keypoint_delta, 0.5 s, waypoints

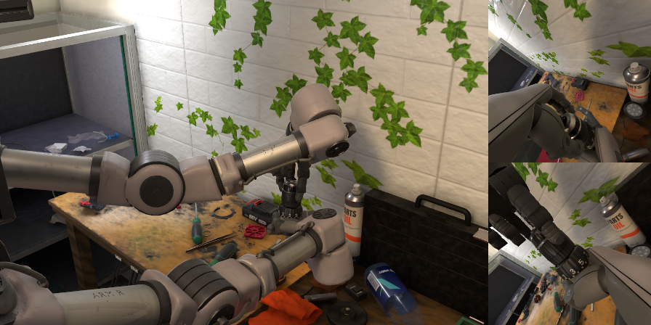R 35 609 982, -84 15 52, 54 16 83, 1, tips 29 60 104, 26 108 122, 5 43 111, -11 54 122, -40 102 103. L 86 524 972, -6 99 -14, 32 -11 -94, 49, tips 15 -15 125, 23 -78 125, 5 -79 126, -11 -40 66, -27 -37 59. Base. Camera 1462, -1 43 90, 100 3 0

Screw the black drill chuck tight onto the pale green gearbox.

R500499501503502503498500495t499513488i500499501m500497499r500500500l500499501 L499500500501502506499500496t500498500i500503500m500503500r500500499l500500500 B500501500
